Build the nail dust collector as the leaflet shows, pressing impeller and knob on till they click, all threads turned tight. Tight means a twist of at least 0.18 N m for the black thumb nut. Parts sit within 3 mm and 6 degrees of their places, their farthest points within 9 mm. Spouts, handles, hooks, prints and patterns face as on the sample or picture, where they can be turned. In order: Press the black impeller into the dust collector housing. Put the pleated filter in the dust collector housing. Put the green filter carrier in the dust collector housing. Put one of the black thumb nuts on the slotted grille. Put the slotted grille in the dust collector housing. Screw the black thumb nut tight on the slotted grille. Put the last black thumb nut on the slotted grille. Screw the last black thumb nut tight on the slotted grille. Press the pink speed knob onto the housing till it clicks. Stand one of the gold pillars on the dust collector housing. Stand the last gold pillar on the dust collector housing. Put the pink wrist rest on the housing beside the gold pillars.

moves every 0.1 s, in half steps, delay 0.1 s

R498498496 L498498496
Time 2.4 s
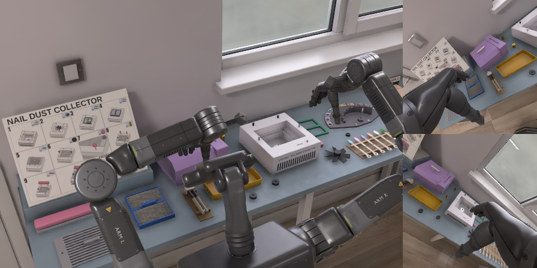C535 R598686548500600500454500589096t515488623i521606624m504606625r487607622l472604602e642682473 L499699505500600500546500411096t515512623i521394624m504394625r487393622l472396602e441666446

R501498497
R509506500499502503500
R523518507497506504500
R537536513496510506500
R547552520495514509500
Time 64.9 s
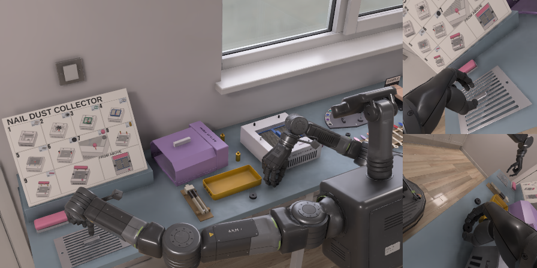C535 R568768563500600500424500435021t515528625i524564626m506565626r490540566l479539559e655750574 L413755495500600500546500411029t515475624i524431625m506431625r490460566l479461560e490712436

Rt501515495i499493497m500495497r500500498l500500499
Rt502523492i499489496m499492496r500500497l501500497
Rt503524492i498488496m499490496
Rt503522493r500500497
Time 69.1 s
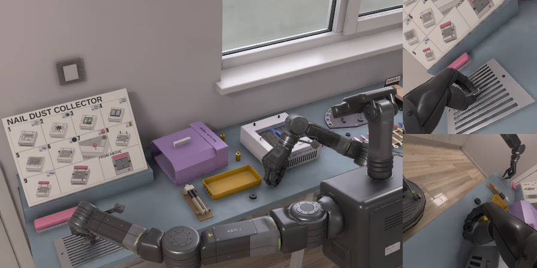C535 R568769563500600500424500435017t516531624i524563626m506564625r490543556l478541551e655750574 L413768495500600500546500411006t515465624i523444626m504444625r491460559l480461554e490715436

hold
hold
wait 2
R502478499 L502476499
R502456499501502502500 L502454499
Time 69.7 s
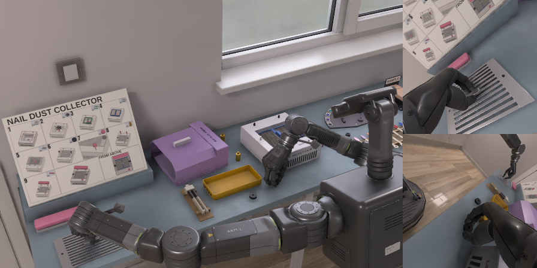C535 R568769563500600500424500435017t516531624i524563626m506564625r490543556l478541551e655750574 L413768495501600500546500411006t515465624i523444626m504444625r491460559l480461554e490715436

R502430499501506502500 L503424501
R504414500500512500500t501521493 L506406499
R505396502500518500500 L510388506
R510388506500524500500 L517386516
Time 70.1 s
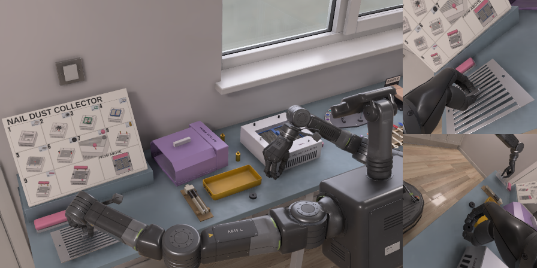C535 R568757563500600500422500438017t516531624i524563626m506564625r490543556l478541551e653745576 L413756495500600500546500411006t515465624i523444626m504444625r491460559l480461554e490712436

R524392526500528500500 L536404543
R539410550500530500500 L557434568e499486503
R556442575500528500500 L573464587e500490500
R567472590500526500500 L579484595
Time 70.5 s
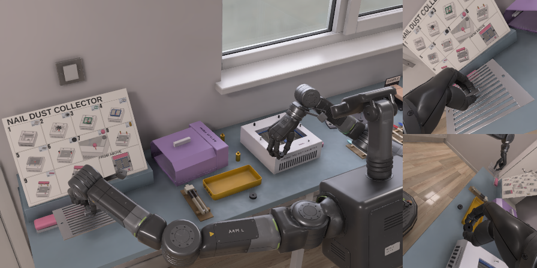C535 R572738568500600500412500452017t515531624i524562626m506564625r490543556l478541551e654735580 L419739502500600500546500411006t515465624i523444626m504444625r491460559l480461554e490709437

R573490596500524500500 L579494595
R576496594500524500500 L581498596
R584498579500526500500 L579496595
R596500558500528500500e589502500 L580496593
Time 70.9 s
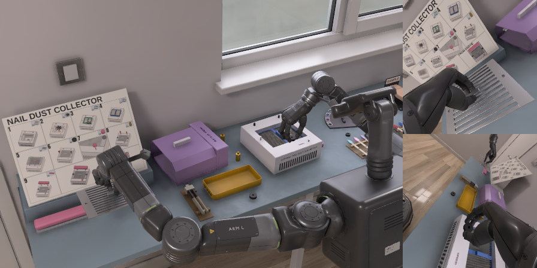C535 R585734585500600500405500468017t515531624i524562626m506564625r490543556l478541551e666733582 L434737521500600500546500411006t515465624i523444626m504444625r491460559l480461554e490709439

R609498519500530500500 L582496594
R610498481502530499500 L586494592
R605498446502526499500 L590494586e496488546
R599498428500524500500 L593496579e497486546
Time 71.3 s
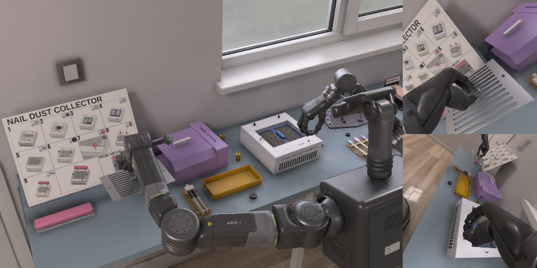C535 R604734591500600500401500487017t515531624i524562626m506564625r490543556l478541551e685735580 L450737539500600500546500411006t515465624i523444626m504444625r491460559l480461554e488708446

R594498422497522499500 L597496573e498486547
R586498426497522499500 L602496569
R570500438499518498500 L606496565
R551498453500512500500 L609496561
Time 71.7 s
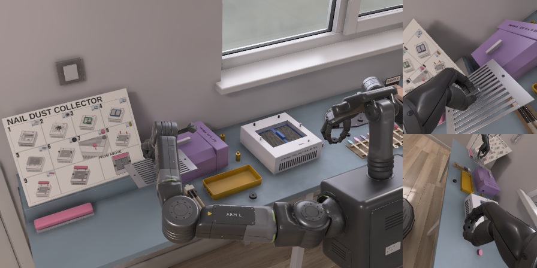C535 R622734577500600500400500503017t515531624i524562626m506564625r490543556l478541551e705736573 L468737553500600500546500411006t515465624i523444626m504444625r491460559l480461554e488706455

R529498473500506500500 L608496559
L608496559e508482563
L606496560
L608496559
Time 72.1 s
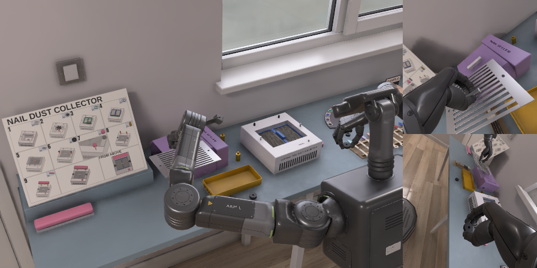C535 R629734571500600501400500509017t515531624i524562626m506564625r490543556l478541551e714734569 L489737565500600500546500411006t515465624i523444626m504444625r491460559l480461554e489704466

R502498499 L608496559
L610496558
L607496557e532482585
L607496557
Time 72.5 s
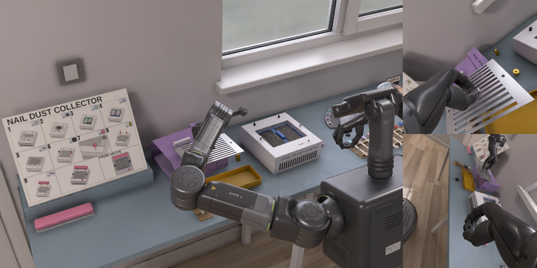C535 R629734571500600501400500508017t515531624i524562626m506564625r490543556l478541551e713734569 L510737577500600500546500411006t515465624i523444626m504444625r491460559l480461554e493702481

L605496558
L608496559
L608498559500498500500e560484589
L607496557
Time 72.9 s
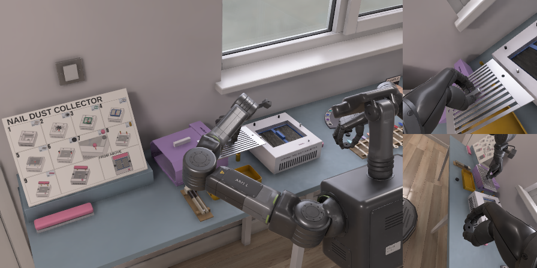C535 R629734571500600501400500508017t515531624i524562626m506564625r490543556l478541551e713734569 L531737588500600500546500411006t515465624i523444626m504444625r491460559l480461554e501699498

L609496557
L607496557
L605496558
L605496558e592494571
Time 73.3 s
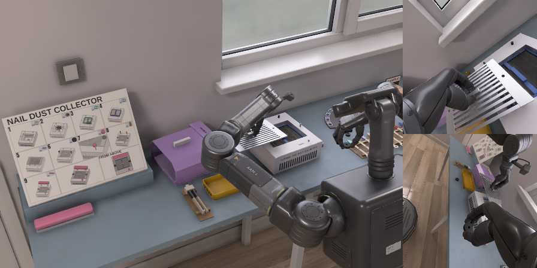C535 R630734571500600501400500508017t515531624i524562626m506564625r490543556l478541551e713734569 L552737599500600499547499412006t515465624i523444626m504444625r491460559l480461554e515697514

L605496556e598492566
L598498553e598496557
L579504540e581504543
L552512526
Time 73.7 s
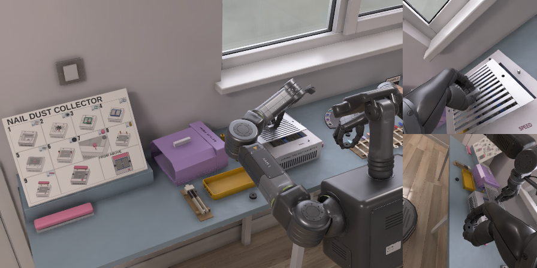C535 R630734571500600500400500508017t515531624i524562626m506564625r490543556l478541551e713734569 L573737611500600499547499412006t515465624i523444626m504444625r491460559l480461554e534695527

L523512511
hold
hold
hold
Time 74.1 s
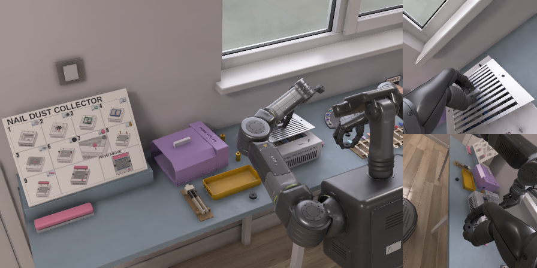C535 R629734571500600500400500508017t515531624i524562626m506564625r490543556l478541551e713734570 L580740615500600500547500412006t515465624i523444626m504444625r491460559l480461554e541697530

hold
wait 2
R498498496 L496498495
hold
hold
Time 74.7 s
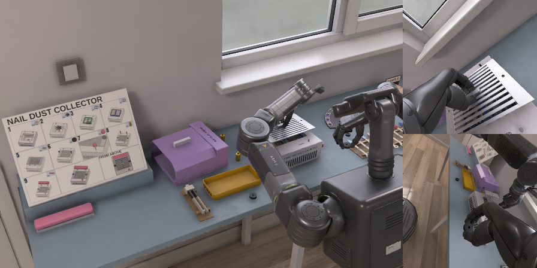C535 R630734571500600500400500508017t515531624i524562626m506564625r490543556l478541551e713734569 L579740614500600500547500411006t515465624i523444626m504444625r491460559l480461554e540697530

hold
hold
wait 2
Ri498487496m500490496 L498502496505504497500
L496510497509506496500
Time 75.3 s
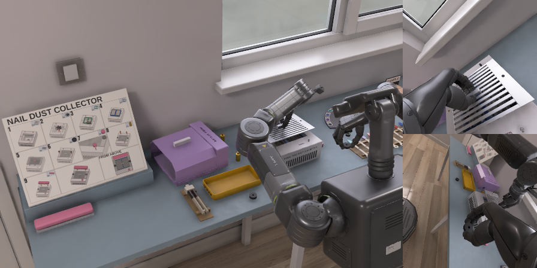C535 R629734571500600500400500508017t515531624i524562626m506564625r490543556l478541551e713735569 L579740614500600500546500411006t515465624i523444626m504444625r491460559l480461554e540697530

L496514495507506497500
L496512497
R499496498 L501510497
L499510498
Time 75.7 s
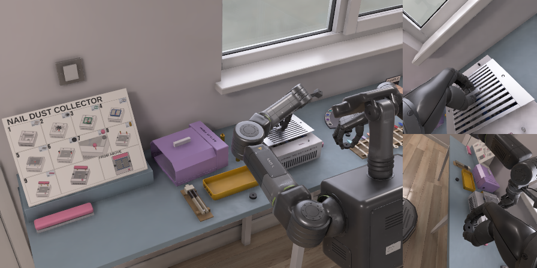C535 R629734571500600500400500508017t515530624i524562626m506564625r490543556l478541551e713735569 L579743614502600504544502410006t515465624i523444626m504444625r491460559l480461554e537699529

L498510496
R498498496 L498510496
L498510496
L499508498
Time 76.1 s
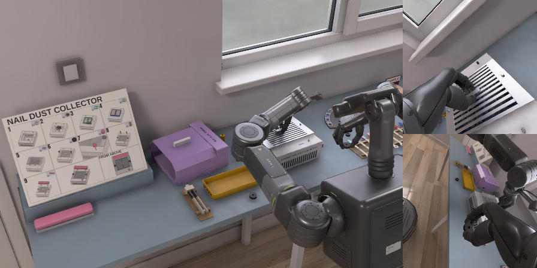C535 R629734571500600500400500508017t515530624i524562626m506564625r490543556l478541551e713734570 L579746614502600504544502410006t515465624i523444626m504444625r491460559l480461554e536701529

L499504498
hold
L500500496
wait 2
Lt502482494i499509497m500509496
L499498498t500501500i500501500m500501500
Li500499500m500499500
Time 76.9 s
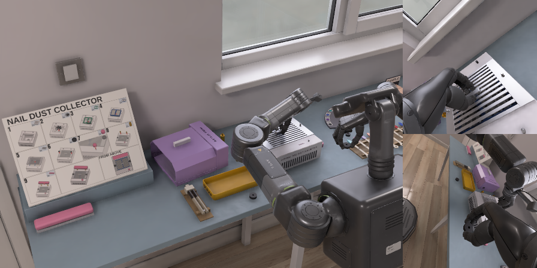C535 R629734571500600500400500508017t515530624i524562626m506564625r490543556l478541551e713735570 L579747614502600504544502410006t515465624i523443626m504444625r491460559l480461554e536702529

Lt500501500i499498500m500498500
Lt500501500i500498500m500498500
Lt500502500i500497500m500497500
Lt500508500i500492500m501492500r500500502l500500502
Rt504521493i498487495 Lt500510500r500500504l500500503
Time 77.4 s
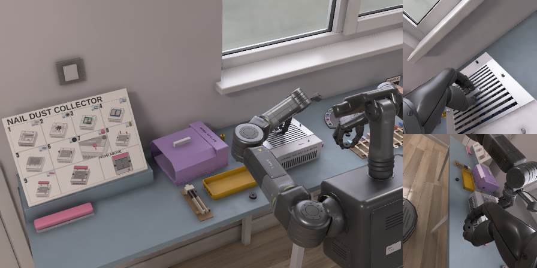C535 R629734571500600500400500508017t515530624i524562626m506564625r490543556l478541551e713735570 L579747614502600504544502410011t515467624i523440626m504441625r491460559l480461554e536701529

Lt500510500i501494499m502494500r500501503
hold
Lt501505500r499500502l500500502
R495498507 L500486496t501508500i500495500m501495500r499500502
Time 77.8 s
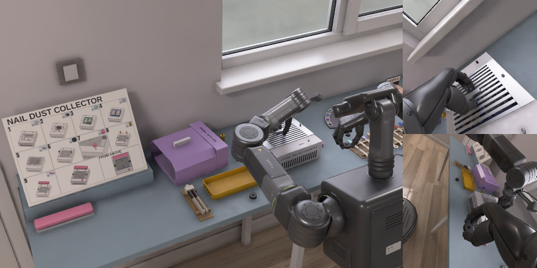C535 R629734571500600500400500508017t515530624i524562625m506564625r490543556l478541551e713735570 L579747614502600504544502410027t515476624i524433625m505433625r491461562l479461557e536702529

R485498525 L500468496t501512500i500492500m501492500
R470498550 L487454491502494499500t500507500r500500502l500500501
R459498573 L463456482500484500500t499500500l500500501e485472487
R451500588500500500500 L434470469500476500500m500498500e465478477
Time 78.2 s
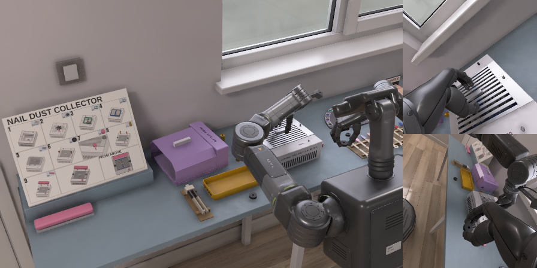C535 R627734576500600500400500508017t515530625i524562625m506564625r490543556l478541551e710735571 L579742614502600504544502410044t516486624i524426625m507426625r490461564l479462558e536699529

R448500596 L411482458498472501500t500496500r500499501e449484467
R447498598 L396494450498470501500e436496460
R447498598 L392498445497468499500e434498454
R449500597 L400498439497468499500e437498452
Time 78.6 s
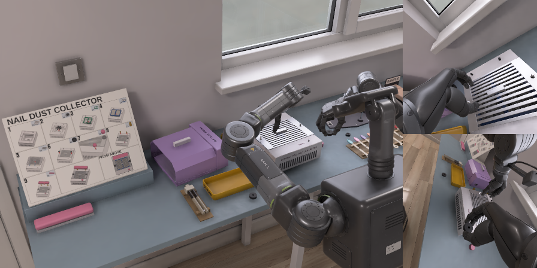C535 R618735594500600499400500508017t515530625i524562625m506564625r490543556l478541551e698735577 L563738607501600504559502420042t515482624i524425625m507424625r490460566l479462559e527696523

R449500597 L412496427497466499500e440496449
R447502594 L433496410498466501500e444496447
R445506588 L454498395498464501500e453496452
R450516571503498501500 L479498386498466501500e461494456
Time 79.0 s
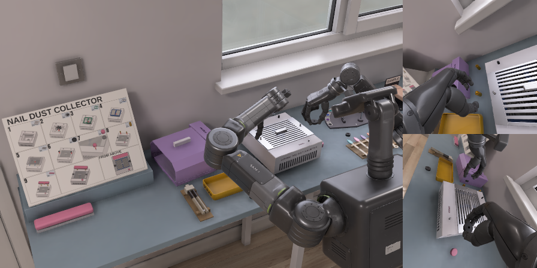C535 R608735613500600499400500508017t515530625i524562625m506564625r490543556l478541551e685732581 L545738594501600503576501435042t515481624i524425625m507424625r490460566l479462559e514695513

R464526546 L499498381497468499500e471478458
R482526522 L512498381497470499500e483456459
L516496381496470500500e494432459
R500500500 L517504383496468502500e503426461
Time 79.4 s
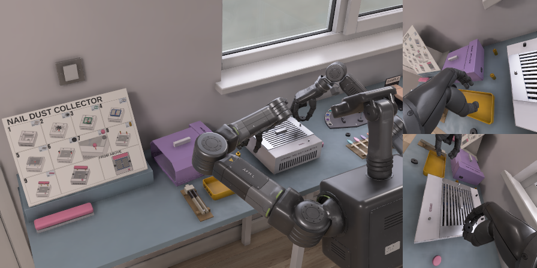C535 R600740624500600500400500507017t515530625i524562625m506564625r490543556l478541551e676730583 L543739572501600503588501453042t515481624i524425625m507424625r490460566l479462559e507691504

L515522387496464500500e511430468
L512548405496462500500e522438485
L508570429496462500500e527464509
R499496498 L507578455497468499500e519498526
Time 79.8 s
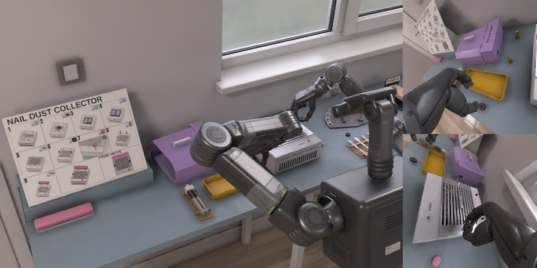C535 R600740624500600500400500507017t515530625i524562625m506564625r490543556l478541551e676730583 L545743551500600502597501475042t515481624i524425625m507424625r490460566l479462559e509678497

L504572476497476499500
L503548492498484501500
L501524497
L501504497500498500500
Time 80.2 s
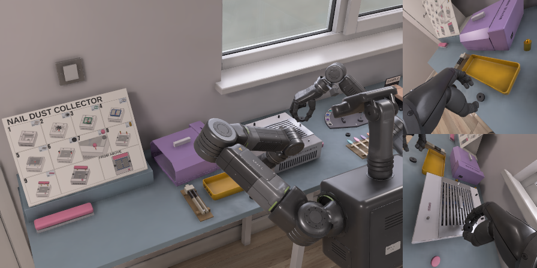C535 R600740625500600500400500507017t515530625i524562625m506564625r490543556l478541551e676730583 L546756545500600500600500492042t515481624i524425625m507424625r490460566l479462559e512679502

hold
hold
hold
hold
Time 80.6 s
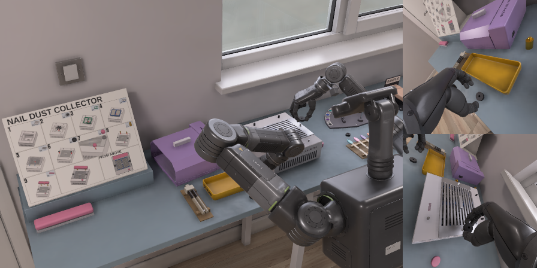C535 R600740624500600500400500507017t515530625i524562625m506564625r490543556l478541551e676730583 L546757545500600500600500493042t515481624i524425625m507424625r490460566l479462559e512680503

L500498500
L501498502
hold
hold
hold
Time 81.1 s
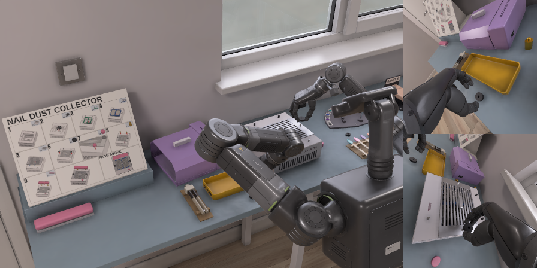C535 R600740624500600500400500507017t515530625i524562625m506564625r490543556l478541551e676730583 L546757545500600500600500493042t515481624i524425625m507424625r490460566l479462559e512680503

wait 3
R499508498
R497516499
R500520500
R500516500
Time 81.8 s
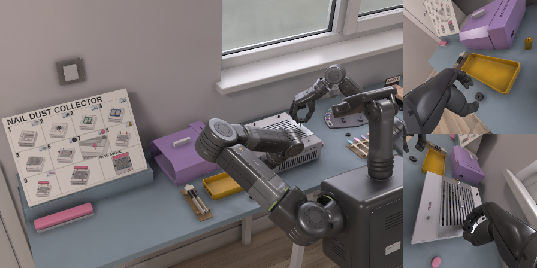C535 R600742625500600500400500507017t515530625i524562625m506564625r490543556l478541551e676731583 L546757545500600500600500493042t515481624i524425625m507424625r490460566l479462559e512680503

R501514497 L501498497
R501512497
R501506497
hold
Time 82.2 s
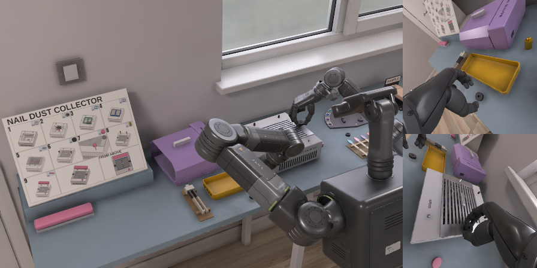C535 R600746625500600500400500507017t516531624i524561625m506564625r490543556l478541551e676733582 L546757545500600500600500493042t515481624i524425625m507424625r490460566l479462559e512680503

R501498497
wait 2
R499498498499544498500
R499500498499588498500
R499498498500616500500t502522493i497488496
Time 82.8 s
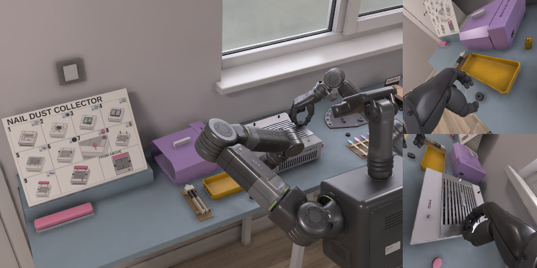C535 R600746625500600500401500515017t516530624i524561625m506564625r490543556l478541551e677734582 L546757545500600500600500493042t515481624i524425625m507424625r490460566l479462559e512680503

R499498498501612502500
R499498498501574502500
hold
R502498499500506500500
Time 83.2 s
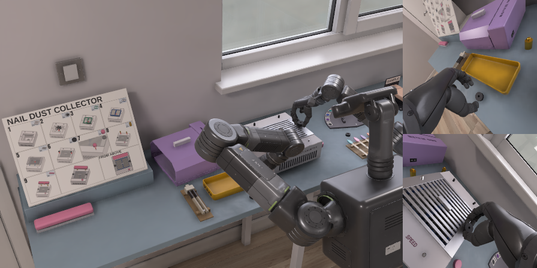C535 R599746625500600500432500574017t515531625i523562625m506564625r490543556l478541551e679736581 L546757545500600500600500493042t515481624i524425625m507424625r490460566l479462559e512680503

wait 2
Rt501511497i499494498m500495498
Rt499500500i500499500m500499500
Rt500499500i500501500m500501500
R501498497t500499500i500502500m500502500
Rt500498500i500502500m500502500
Rt500498500i500502500m500503500
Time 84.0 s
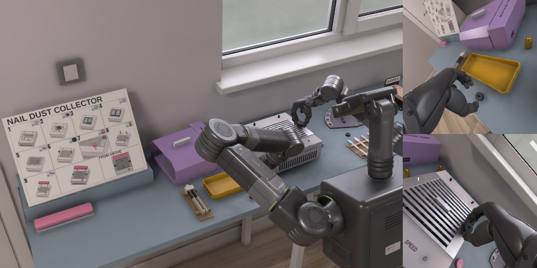C535 R599746625500600500434500576022t515528625i523564626m506566625r490543556l478541551e679736581 L546757545500600500600500493042t515481624i524425625m507424625r490460566l479462559e512680503

Rt500491500i500509500m500508500r500499504l500500502
Rt500487500i500514500m500513500l500499503
Ri500513500r500498507l501498506
Rm500506500l500499503
